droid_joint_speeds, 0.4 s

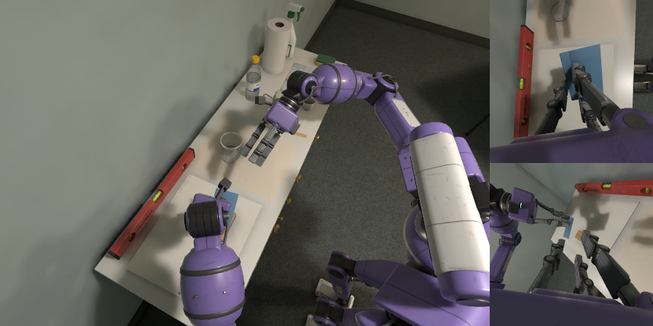R joints 79 82 -26 114 -62 57 37, 585 -75 243, 20 80 -56, 28 -60 -75, 28. L joints 87 65 -27 106 -91 88 -23, 631 101 165, 21 -44 -87, -97 -23 -12, 15. Torso joints 318. Camera 439 384 920, 20 -52 -83, -90 -43 5

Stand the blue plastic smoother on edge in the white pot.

[0.00, 0.00, 0.00, 0.00, 0.00, 0.00, 0.00, 0.78, 0.04, -0.17, 0.07, 0.14, -0.07, -0.28, -0.41, 0.94, 0.000]
